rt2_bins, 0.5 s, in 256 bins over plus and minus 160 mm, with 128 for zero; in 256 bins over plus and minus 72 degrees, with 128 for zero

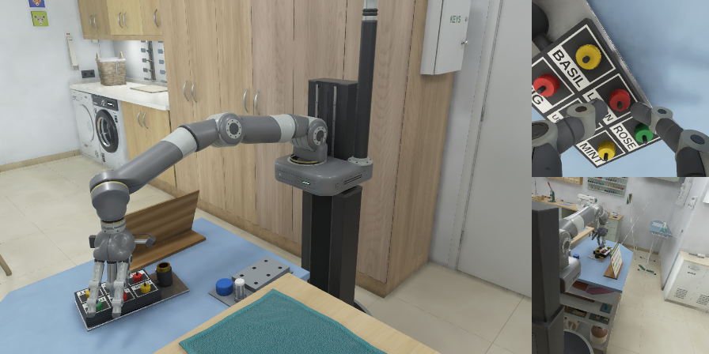R 835 20 83, 3 -2 -100, 68 73 0, 25, tips 0 -27 175, 30 121 160, 0 22 177, -30 122 159. Base. Camera 1181 979 737, -64 -69 -34, -73 68 -1

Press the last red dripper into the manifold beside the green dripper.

0 128 128 128 128 128 128 235 128 133 128 128 128 128 128 122 128 128 128 128 128 128 128
